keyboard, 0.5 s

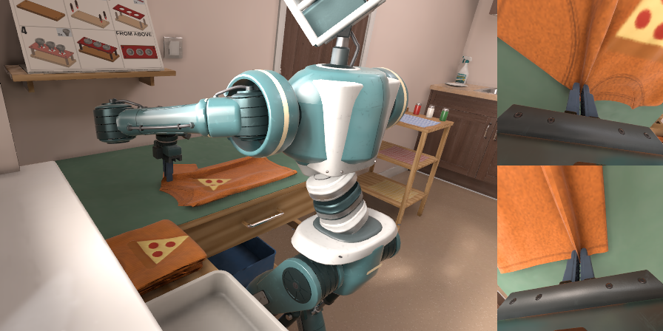R 93 486 1277, 2 100 -3, -64 3 77, 4. L -239 485 992, 1 100 -3, 64 -3 -77, 5. Base. Camera 516, 3 39 92, 100 -7 0

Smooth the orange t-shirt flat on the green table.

R> d6 r35 s6 k3 l3 x4 L> d5 r34 s7 k3 l2
